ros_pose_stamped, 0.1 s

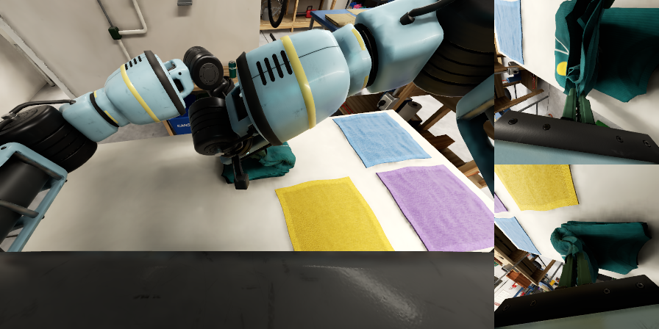R 467 -34 954, 41 -42 -81, -16 84 -51, 6. L 600 -5 954, 20 -48 -86, -16 85 -51, 4. Base. Head 0 55. Camera 184 0 1305, 57 0 -82, 0 -100 0
right_pose: {position: {x: 0.4672, y: -0.0338, z: 0.9545}, orientation: {x: -0.130, y: 0.943, z: -0.248, w: 0.182}}
right_gripper: {position: 0.0056}
left_pose: {position: {x: 0.5996, y: -0.0047, z: 0.9543}, orientation: {x: -0.102, y: 0.958, z: -0.258, w: 0.076}}
left_gripper: {position: 0.0040}
base: {forward: 0.0000, left: 0.0000, turn_left: 0.000}
head: {pan: 0.000, tilt: 0.959}

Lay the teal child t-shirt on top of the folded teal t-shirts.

right_pose: {position: {x: 0.4661, y: -0.0196, z: 0.9383}, orientation: {x: -0.136, y: 0.938, z: -0.260, w: 0.185}}
right_gripper: {position: 0.0071}
left_pose: {position: {x: 0.5984, y: 0.0115, z: 0.9381}, orientation: {x: -0.110, y: 0.953, z: -0.270, w: 0.081}}
left_gripper: {position: 0.0000}
base: {forward: -0.0001, left: 0.0001, turn_left: 0.000}
